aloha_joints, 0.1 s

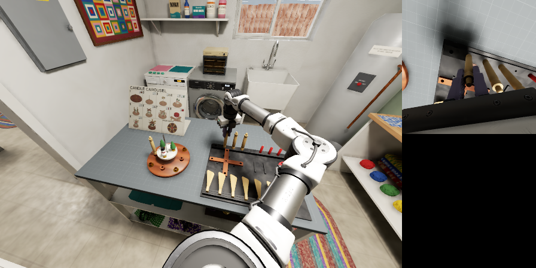R joints 41 97 -91 81 -83 90 10, 831 -2 944, 0 0 -100, 51 -86 0, 17. Torso joints 642. Base. Camera 252 18 1441, 73 16 -66, 21 -98 0
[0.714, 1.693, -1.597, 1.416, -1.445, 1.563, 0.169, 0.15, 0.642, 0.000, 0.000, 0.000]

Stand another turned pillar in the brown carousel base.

[0.714, 1.705, -1.587, 1.414, -1.434, 1.574, 0.168, 0.00, 0.642, 0.000, 0.000, 0.000]
